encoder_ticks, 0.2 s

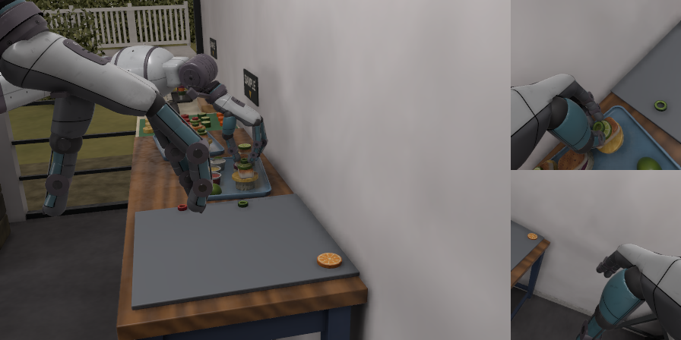R joints 114 73 -45 128 81 -98 50, 582 -329 312, 1 0 -100, 100 0 1, 119, tips 21 -14 152, 30 130 154, 6 130 155. L joints 131 76 -98 103 81 -55 20, 751 460 99, 0 0 -100, -98 18 0, 18, tips 21 -37 153, 33 -75 155, 9 -74 154. Torso joints 373. Camera 679 -805 496, 7 94 -33, 100 -9 -3
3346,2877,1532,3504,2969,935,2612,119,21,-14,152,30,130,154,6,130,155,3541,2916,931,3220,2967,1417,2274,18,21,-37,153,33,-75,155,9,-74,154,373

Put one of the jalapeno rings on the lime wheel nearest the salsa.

3346,2877,1531,3504,2969,936,2612,119,21,-14,152,30,130,154,6,130,155,3559,2916,903,3221,2967,1429,2277,3,22,-40,153,34,-74,154,9,-73,154,373
